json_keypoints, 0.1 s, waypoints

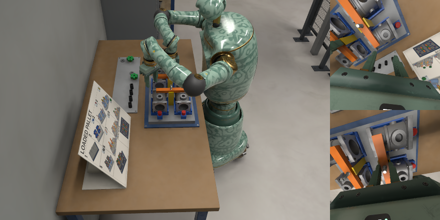R 365 120 138, 0 0 -100, 0 -100 0, 22. L 468 251 193, 0 0 -100, 71 70 0, 46. Base. Camera 439 1333 1104, -3 -70 -72, -100 3 0
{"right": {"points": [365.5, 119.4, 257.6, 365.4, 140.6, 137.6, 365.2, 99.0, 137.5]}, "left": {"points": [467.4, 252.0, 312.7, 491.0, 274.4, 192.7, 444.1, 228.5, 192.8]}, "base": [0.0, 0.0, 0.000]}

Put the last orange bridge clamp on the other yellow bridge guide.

{"right": {"points": [364.8, 119.6, 255.4, 365.3, 130.5, 135.4, 365.2, 110.3, 135.3]}, "left": {"points": [466.7, 252.0, 312.5, 490.1, 274.8, 192.4, 443.5, 228.6, 192.5]}, "base": [0.1, 0.1, -0.001]}
